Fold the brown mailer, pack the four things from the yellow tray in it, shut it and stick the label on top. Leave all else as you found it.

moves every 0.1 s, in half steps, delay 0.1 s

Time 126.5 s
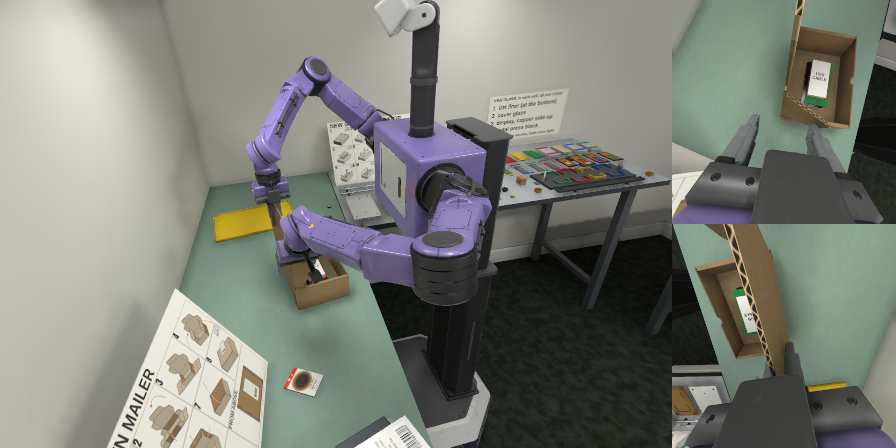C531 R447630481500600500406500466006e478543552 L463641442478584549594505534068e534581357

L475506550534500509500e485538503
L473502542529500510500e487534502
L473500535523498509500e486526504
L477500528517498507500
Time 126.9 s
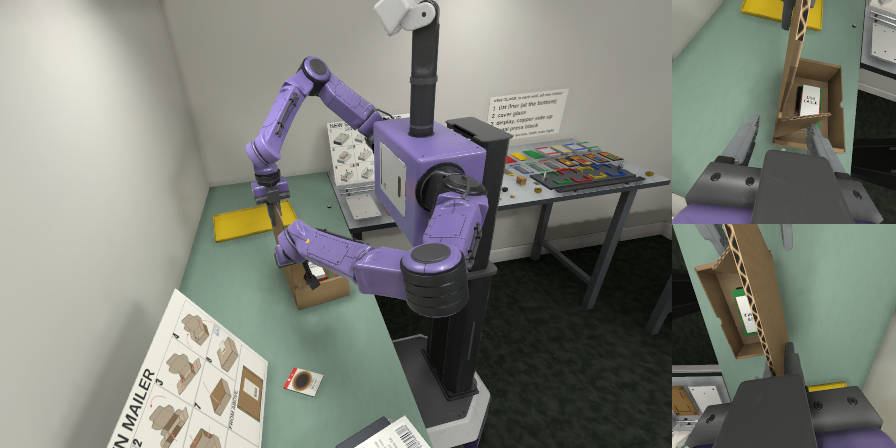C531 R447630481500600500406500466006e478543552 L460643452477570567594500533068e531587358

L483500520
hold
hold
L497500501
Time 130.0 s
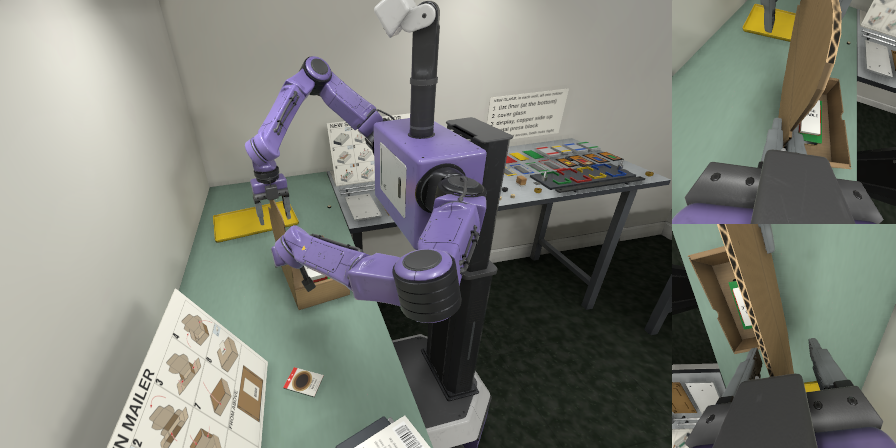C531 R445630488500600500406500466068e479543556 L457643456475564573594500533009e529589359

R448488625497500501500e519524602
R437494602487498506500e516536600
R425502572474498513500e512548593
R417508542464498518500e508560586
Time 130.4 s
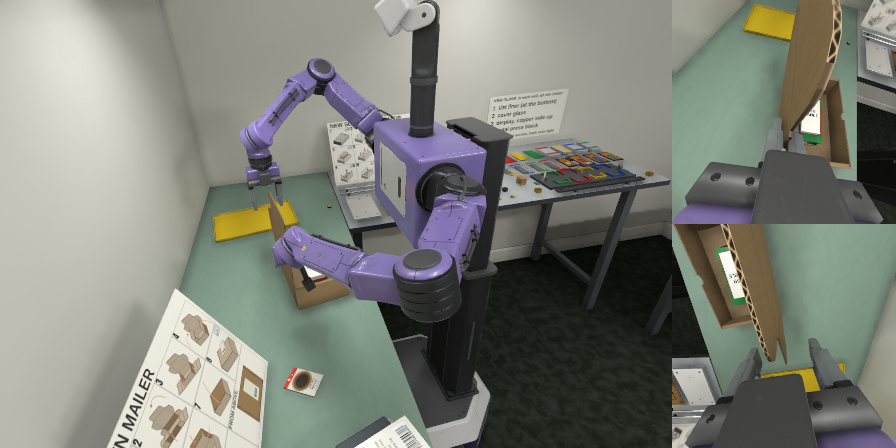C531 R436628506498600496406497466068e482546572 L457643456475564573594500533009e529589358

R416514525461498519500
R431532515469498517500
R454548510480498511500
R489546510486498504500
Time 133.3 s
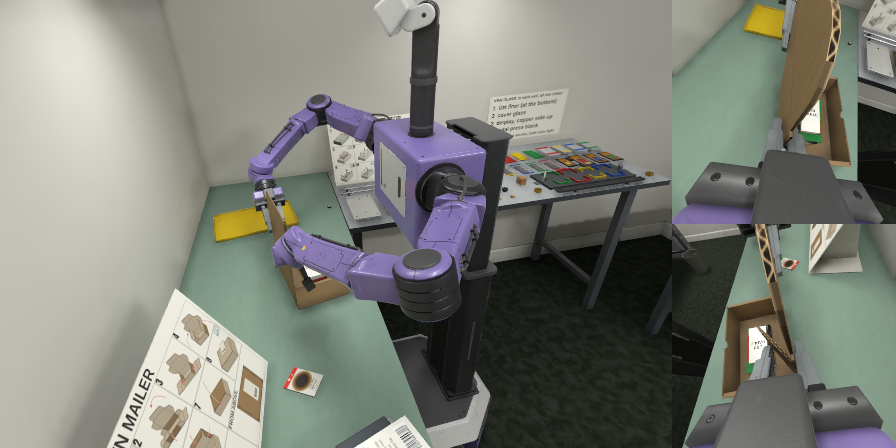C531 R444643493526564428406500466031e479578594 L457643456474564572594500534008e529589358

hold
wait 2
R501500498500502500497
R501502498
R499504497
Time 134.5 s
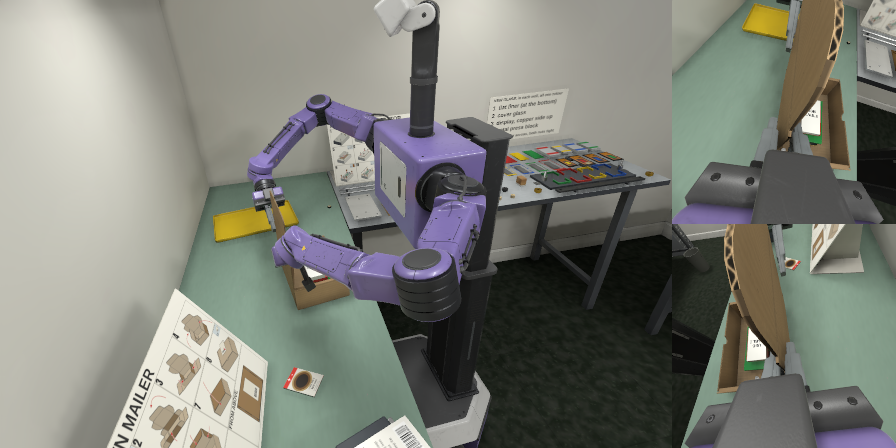C531 R444643493527564428406500465009e479578593 L457644456475564572594500533035e529589359

R500506500
hold
hold
L501496491496500500500
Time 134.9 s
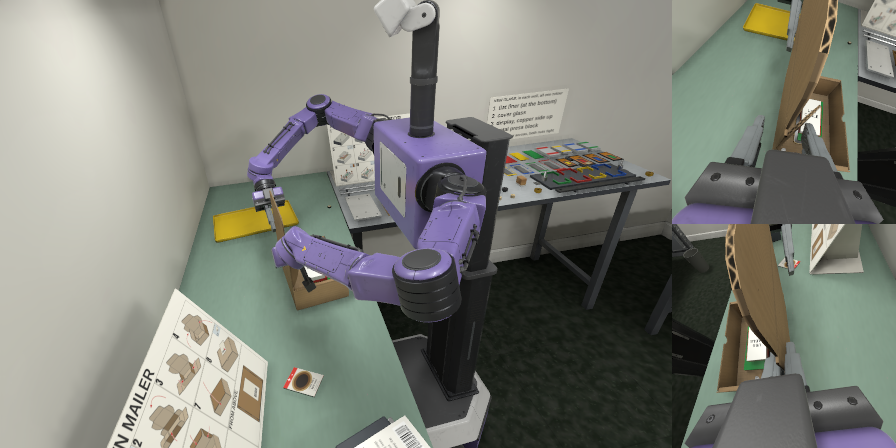C531 R444643493526564428406500465008e479578594 L457644456474564572594500534054e529589359

L507490476492500498500
L513476454484500495500
L517462431475500492500
L507448425467500490500
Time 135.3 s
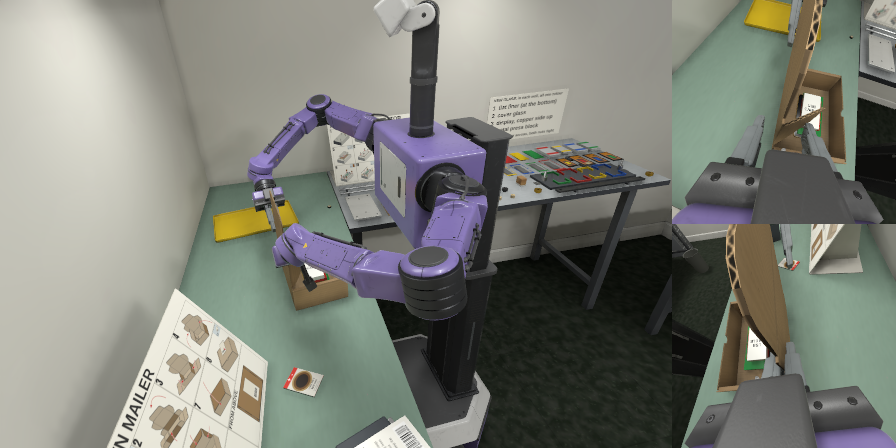C531 R444643493526564428406500466008e479578594 L459642452475568569594500534054e531588358

L485440438459498490500e495448509
L466434455455498490500e464438525
L452430467452498490500e444430539
L448428474452498490500
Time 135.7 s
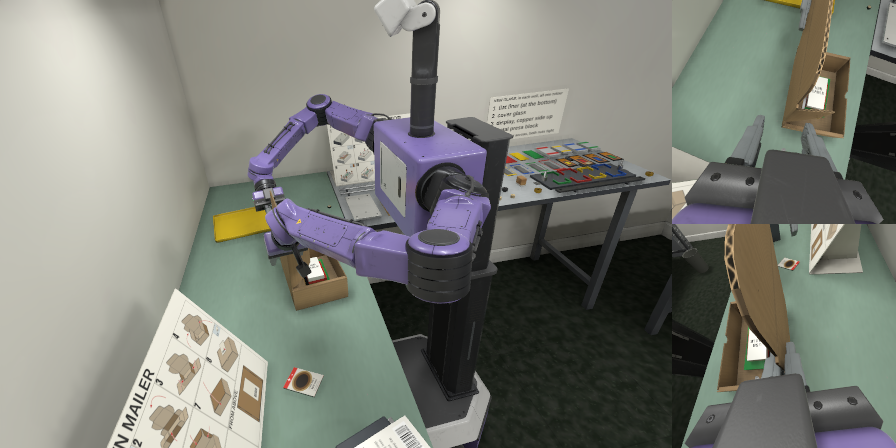C531 R444643493526564428406500466008e479578594 L458634443478581555594502534054e532580358

L447430483452498490500
L450436506454498491500
L452446542454498491500
L456456574454496491500
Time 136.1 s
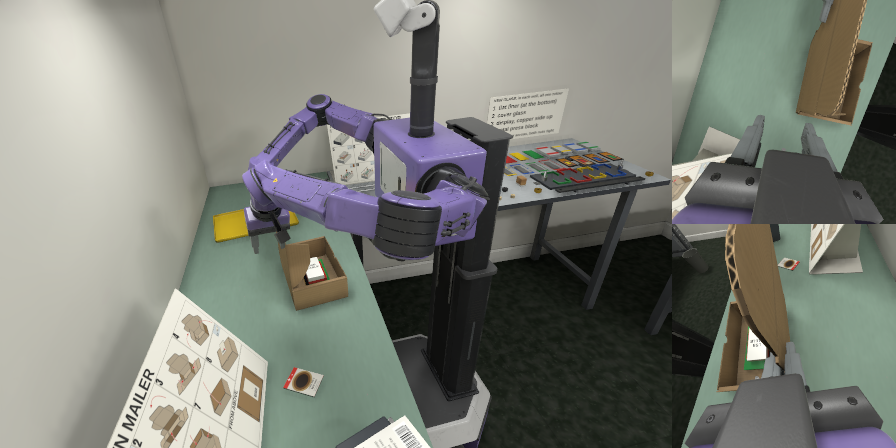C531 R444643493526564428406500466008e479578594 L449622441483594529594506534054e522568367

L460464599457496491500e409426646
L466470605460496493500e420442652
L472476599465496493500e435460645
L490482580474498496500
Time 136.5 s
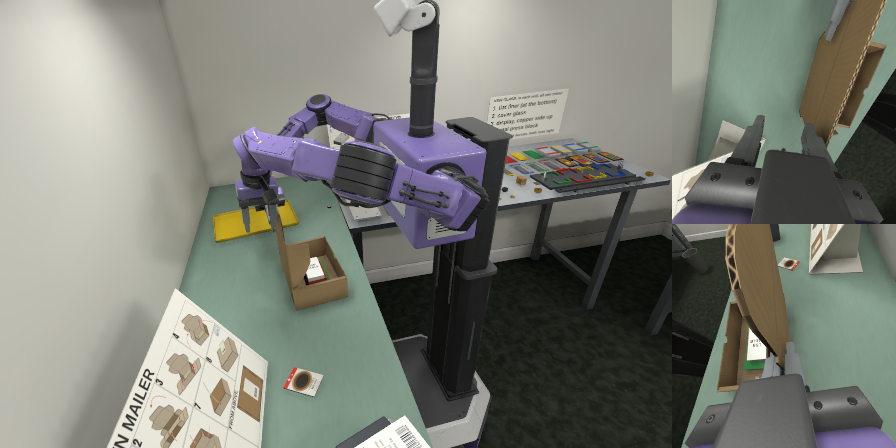C531 R444643493526564428406500466008e479578594 L443616453488599508594509534054e508555388

L520488556485498498500
L545496538494500499500
L556506526
L557520522
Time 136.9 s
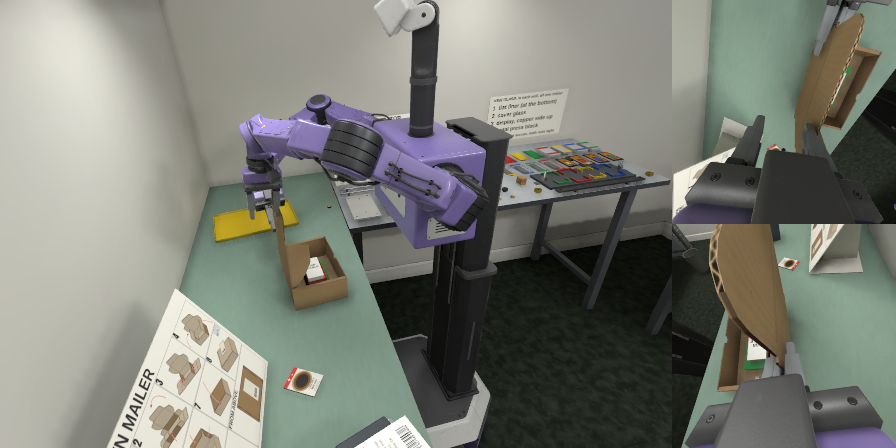C531 R444643493526564428406500466008e479578594 L445614464490599496594511534053e504550402

R497504498 L551532520
L543546518e501504491
R495504497501504498504 L534556513e493512491
L527562509e490516494
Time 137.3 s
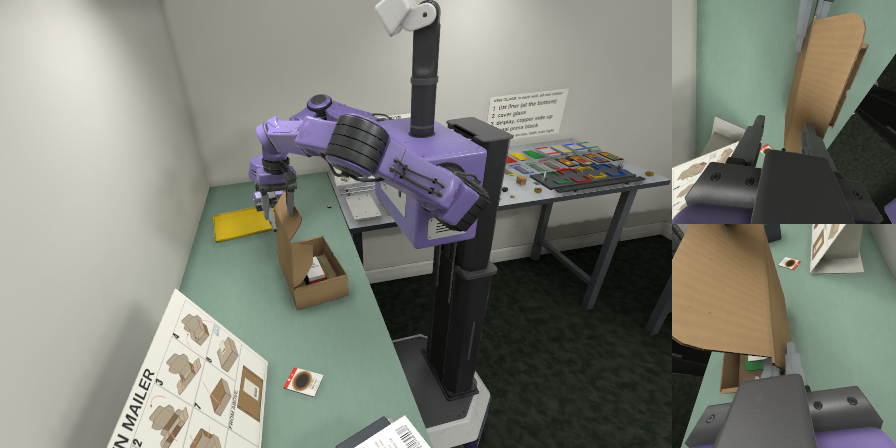C531 R445643493526564428406499465009e479578594 L453618468490599496594511533054e506548402

L525564508e490516497
L521554508
L516536505
hold
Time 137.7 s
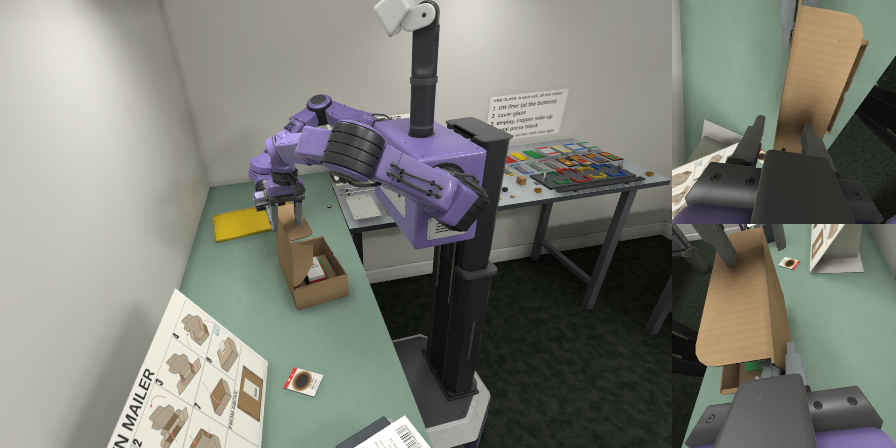C531 R445643493526564428406499466010e480578594 L457626469490599496594511533053e504550401

hold
hold
hold
hold
Le492514490
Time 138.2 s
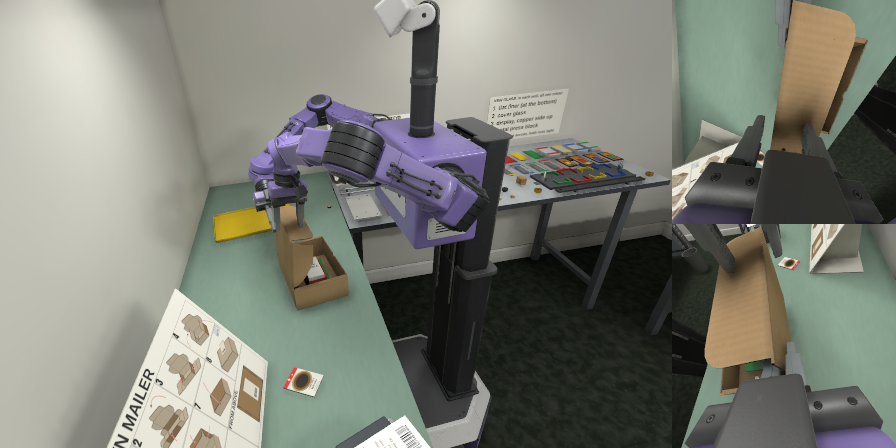C531 R444643493526564428406499466010e479578594 L458627469490599496594511533053e504551401

Le486528485
R497504498500502500540 L500508500e482536483
R497504498500502500540 L507514504500498500500e490520494
R495502501501502498540 L515520511500496500500
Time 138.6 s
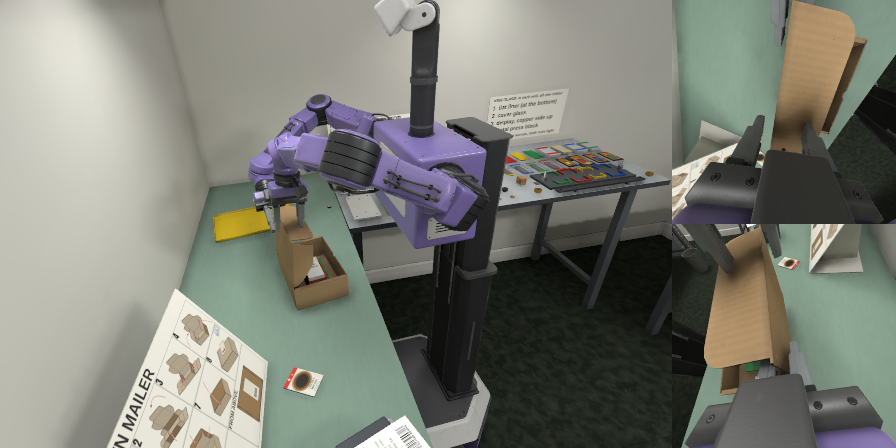C531 R444644493526564428406499466033e479578594 L458627470490599496594510533054e503553399

R490492517506500501540 L513520510
R483484537513498505532 L509518508
R480482562524498510500e521480515 L502516504
R485488577534498513500e527476518 L499514502
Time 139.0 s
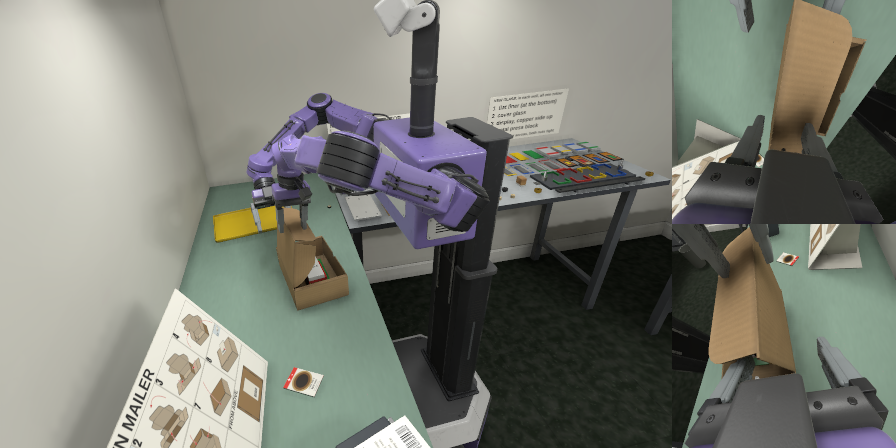C531 R443642496525568431406499466090e480577594 L460630471490599496593510535054e502554400

R513514577542498515500 L499512502
R546542569546498516500 L504512505
R568562558548500517500 L515516511
R574574548548500517500 L526522520
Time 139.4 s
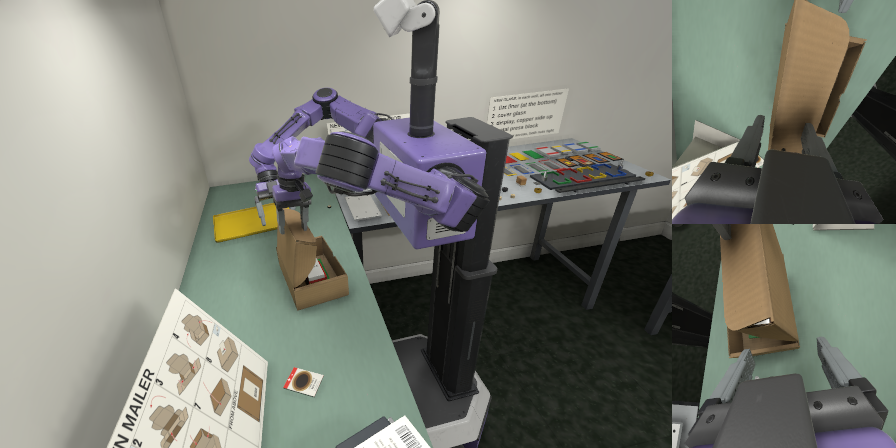C531 R445645508519583448406500465090e485574598 L461631471491599496593510535054e502555400

R562590525536500514500 L535532527
R545602503e474500478 L539540532
R527596493510500503500e465512473 L540546535
R514578492e467516474 L538552534499500502500
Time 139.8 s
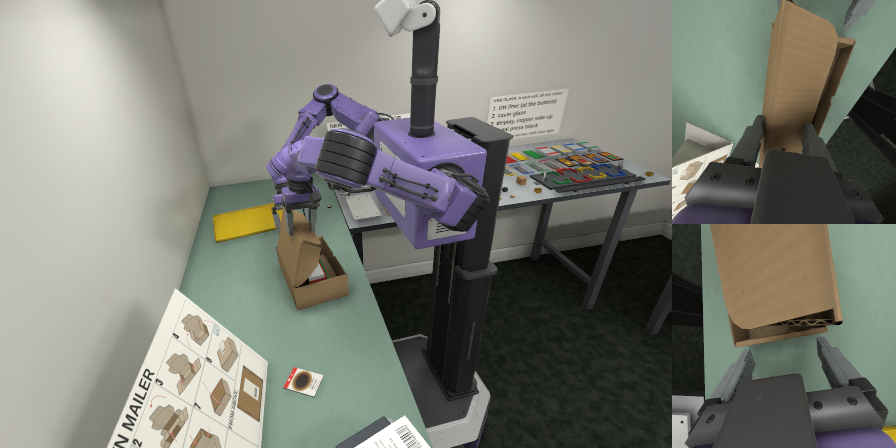C531 R454657512513592463406499465090e486571597 L466634475490599496593510535055e501554403

R506548494e480510486 L537556536498500508500
L535558535493500519500e488498551
L531560534491500532500e494486573
L526560531486500540500e500476595
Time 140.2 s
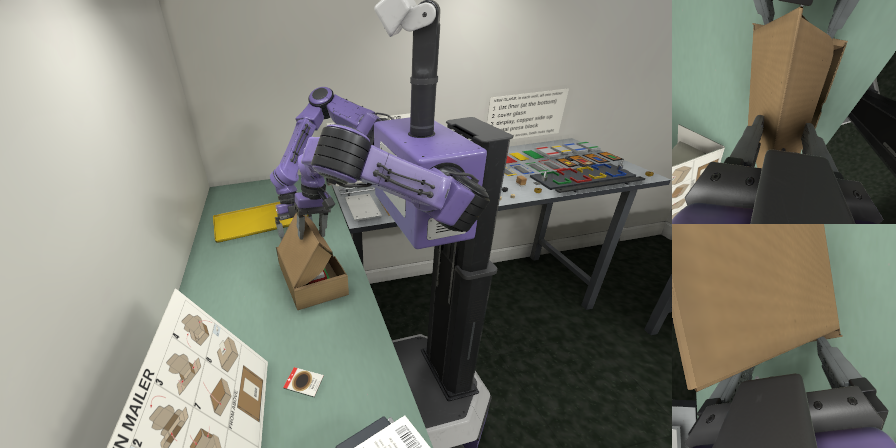C531 R456666511513593465406500465090e482573595 L472642480486599494592515535055e499554409

L517558526485500545500e504476607
L512554523484500544500e503488606
L507548520486502540500e505498605
L506544517489502535500e508506597
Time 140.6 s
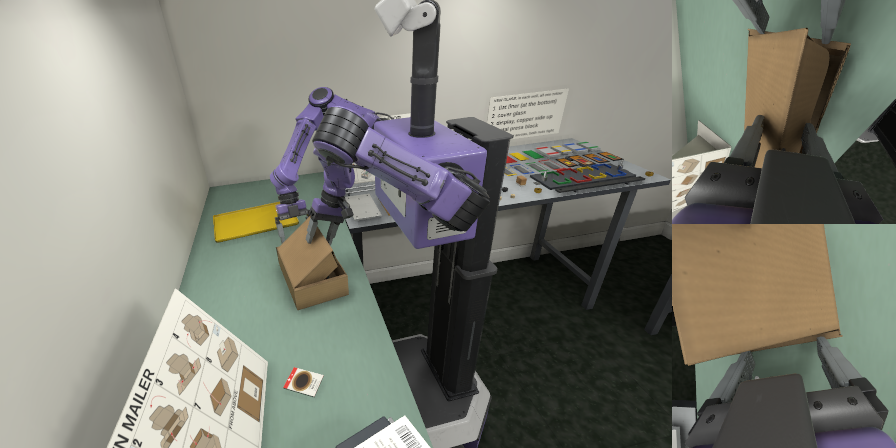C531 R456666511513592464406500465090e482573595 L476651485464592486586539533055e499551425

L505540515495502520500
L507538511501500503500
L509534508508500482500
L512530507513500466500
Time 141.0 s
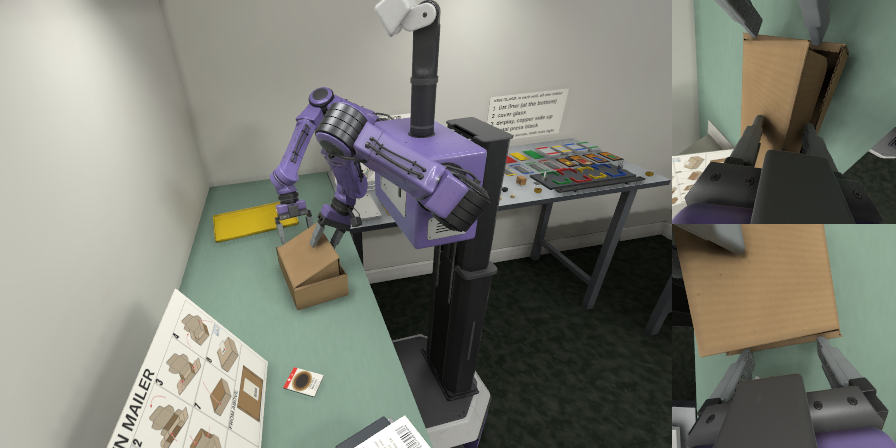C531 R456666511513592464406500465090e482573595 L478658487452586482580552531055e500552437

L513530505517500455500
L513530505519500448500
L513530505520500447500
L513526505519500451500
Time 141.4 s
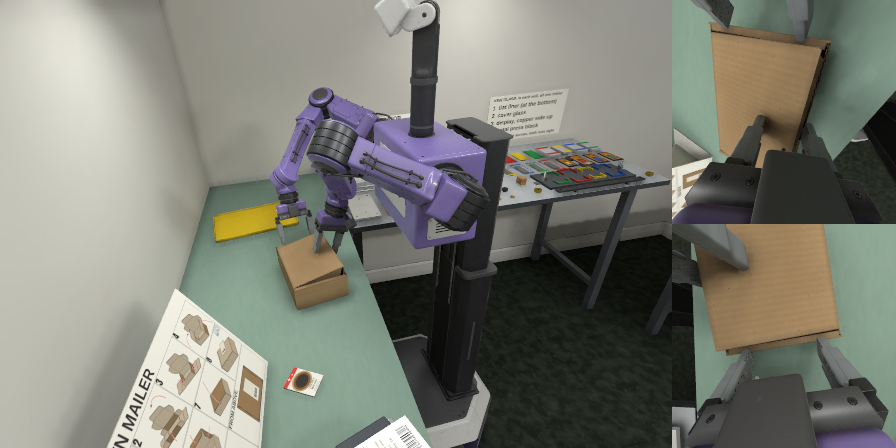C531 R456666511513592464406500465090e482573595 L480663488473596489589529534054e495558429

L510522503514500464500
L505518503509500477500
L502512501504500489500
hold
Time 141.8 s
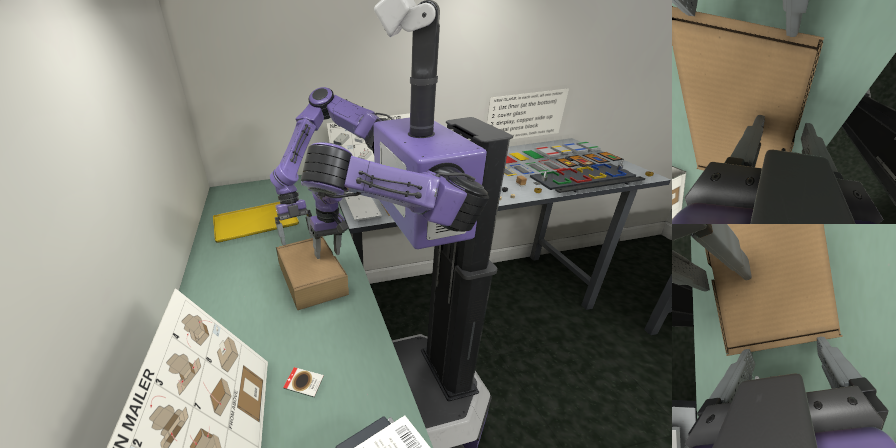C531 R456666511513592464406500465090e482573595 L481666489492600497593509535054e491565420

hold
hold
R500494500 L500488500501500498496
R499472502 L499468497
R496438502503500502500 L495434485500500500500
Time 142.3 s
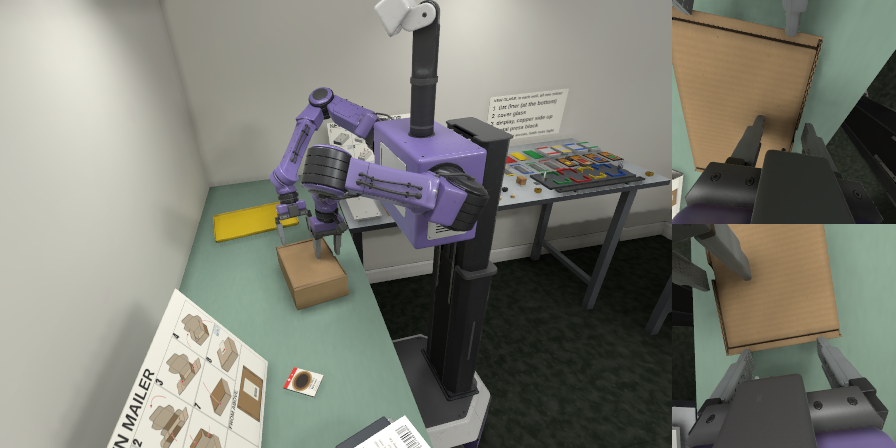C531 R456666511513592464406500465090e482573595 L481666489493600497593507535050e491566419

R491410504504500505500 L492412465499500502500e528450449
R482416508513500513500 L485418426498500508500e537450422
R470436512524500519500 L474442390496500511500e544460398
R458458517532502524500 L467464362495500513500e552472384
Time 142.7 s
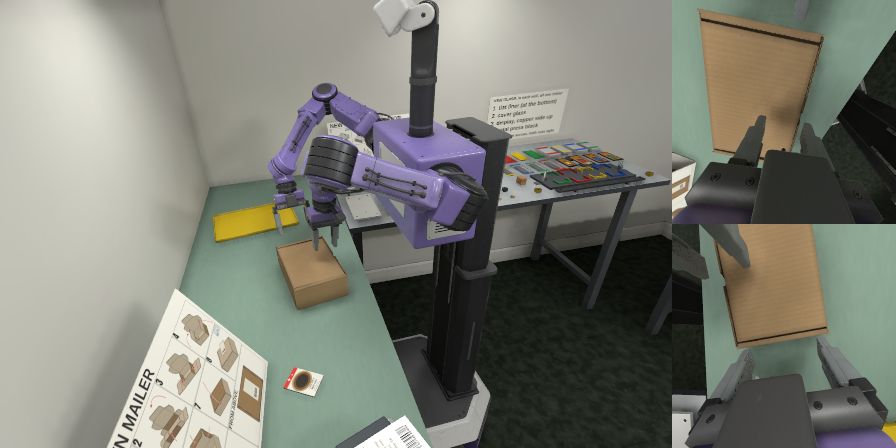C531 R455655512511594467406498465090e486568596 L480655484492600497593508535050e495559412

R450470517535502527500 L463476350494500515500e559482379
R458476517530502524500 L463480346494500515500e568492380
R469482514524502519500 L465480347494500515500e576500382
R481488509 L465480347492500514500e584508385
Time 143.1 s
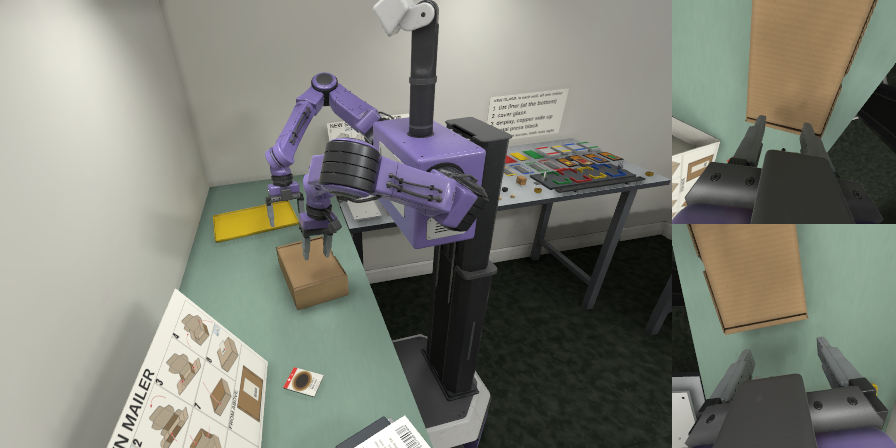C531 R448649514498599483407492465090e485559590 L474649462484599495592517535050e504556393

L464482349492500514500e588518389
R495498501503500502500 L464482351492500514500
L467484362494498515500
L475486385
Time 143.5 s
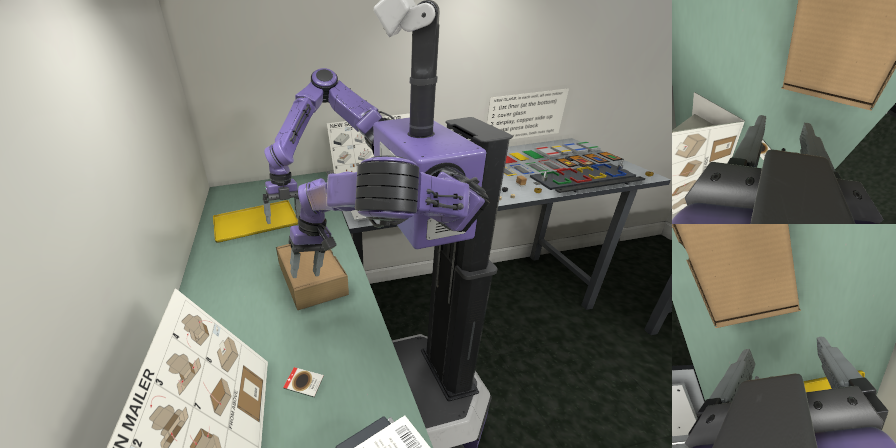C531 R445647515493599489407490465090e485556588 L469646438477597492591525534050e518558375

L481490414495498509500
L488494449
L494498475
L496500491
